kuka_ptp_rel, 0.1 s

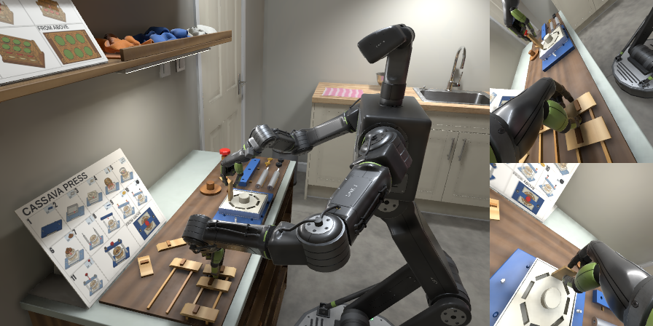R joints 55 13 -61 102 18 -99 65, 515 -3 116, 6 1 -100, 100 -5 6, 7, tips 15 31 124, 15 62 126, 7 44 65, -10 41 58, -22 40 53. L joints 54 66 -67 82 115 -68 -81, 442 345 30, 1 0 -100, -10 100 0, 20, tips 15 -22 124, 15 -71 126, 6 -43 74, -10 -40 66, -21 -40 59. Torso joints 432. Base. Camera 161 1078 699, 25 -88 -40, -96 -27 0

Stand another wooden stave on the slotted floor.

R: PTP_REL {A1 0.89, A2 -0.36, A3 0.74, A4 0.46, A5 0.69, A6 -1.42, A7 -0.33}
R: GRIP(12.2)
R: SET_middle({middle_x 0.0, middle_y 1.2, middle_z -0.2})
R: SET_ring({ring_x 0.0, ring_y 0.3, ring_z -1.0})
L: PTP_REL {A1 -0.07, A2 0.02, A3 -0.01, A4 0.11, A5 -0.02, A6 0.10, A7 0.03}
L: GRIP(13.9)
L: SET_thumb({thumb_x 0.1, thumb_y -2.4, thumb_z 0.0})
L: SET_index({index_x 0.0, index_y 2.5, index_z 0.0})
